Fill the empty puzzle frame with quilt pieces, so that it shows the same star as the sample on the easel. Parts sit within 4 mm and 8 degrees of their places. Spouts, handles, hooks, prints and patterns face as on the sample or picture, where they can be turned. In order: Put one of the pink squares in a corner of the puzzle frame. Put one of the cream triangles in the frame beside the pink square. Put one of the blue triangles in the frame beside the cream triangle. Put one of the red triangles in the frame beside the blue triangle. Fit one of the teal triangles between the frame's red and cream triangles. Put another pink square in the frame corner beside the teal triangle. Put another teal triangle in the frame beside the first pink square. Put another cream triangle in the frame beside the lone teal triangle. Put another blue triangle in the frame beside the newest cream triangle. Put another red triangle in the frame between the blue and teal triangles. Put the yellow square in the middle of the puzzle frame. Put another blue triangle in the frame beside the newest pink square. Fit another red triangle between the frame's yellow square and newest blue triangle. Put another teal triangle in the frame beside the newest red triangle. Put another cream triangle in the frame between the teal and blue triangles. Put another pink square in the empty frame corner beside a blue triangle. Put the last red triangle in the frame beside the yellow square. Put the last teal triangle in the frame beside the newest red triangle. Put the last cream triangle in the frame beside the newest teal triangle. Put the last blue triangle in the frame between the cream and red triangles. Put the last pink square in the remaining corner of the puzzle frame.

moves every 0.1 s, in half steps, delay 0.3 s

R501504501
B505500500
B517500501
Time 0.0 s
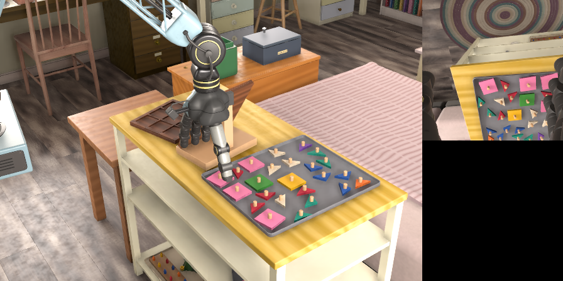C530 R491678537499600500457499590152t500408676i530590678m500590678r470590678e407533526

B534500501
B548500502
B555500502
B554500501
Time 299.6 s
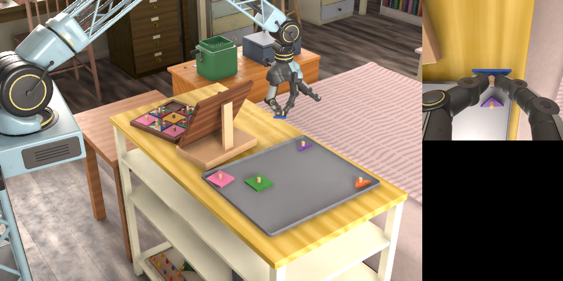C530 R548718672500600500585500553006t500483676i530626656m500512678r470626656e464582634

R408500567500488500500
R403500557500488503500
R399502550500490503500
R398506546499490501500
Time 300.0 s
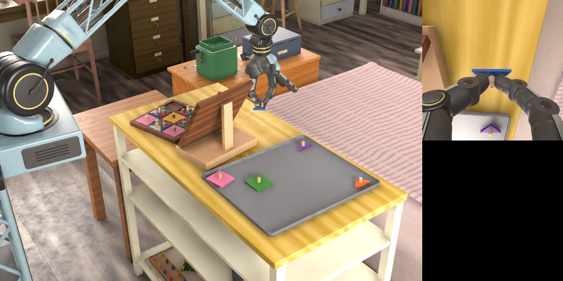C530 R531718689501600500580500560006t500483676i530626656m500512678r470626656e455579642

R395510543500490500500
R395512540500490500500
R395512537500490503500
R395514537500492503500
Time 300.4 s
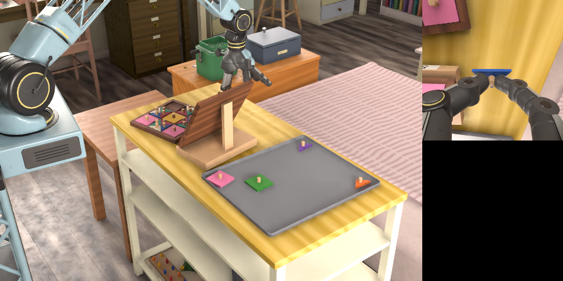C530 R510718700500600500575500566006t500483676i530626656m500512678r470626656e444573647

R396518536500494500500
R399520536500496500500
R407520533499496501500
R424522527
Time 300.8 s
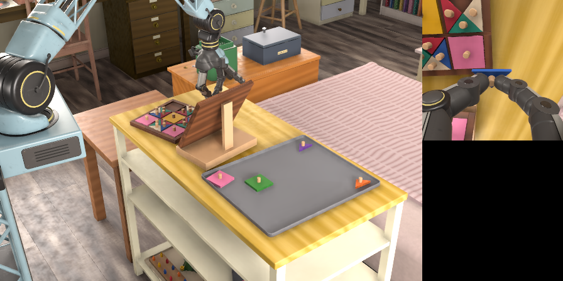C530 R488720707500600500571500571006t500483676i530626656m500512678r470626656e433568651

R442524519
R461524512
R482518507
R496510504
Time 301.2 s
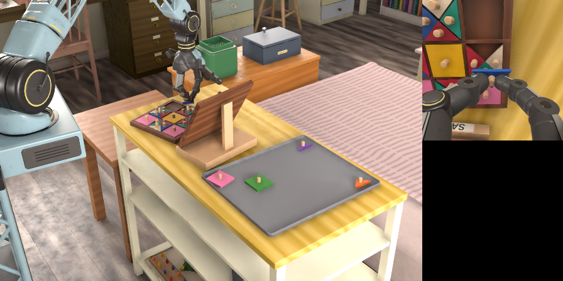C530 R468724714500600500569500573006t500483676i530626656m500512678r470626656e423567656

R501506501
hold
hold
hold
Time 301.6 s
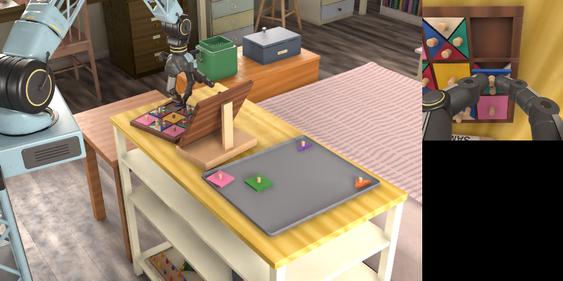C530 R462727715500600499569501573006t500483676i530626656m500512678r470626656e420568659

hold
hold
R501502501
R501500501
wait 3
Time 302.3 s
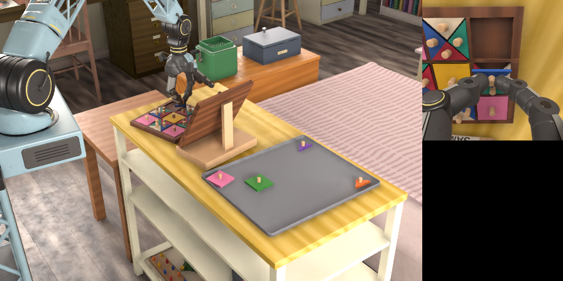C530 R462727715500600500569501573006t500483676i530626656m500512678r470626656e421568659

R501512501e482496505
R500520503500498497500e482502510
R500524503e485502510
R501520501499500499500e487502507
R503520500e490502504
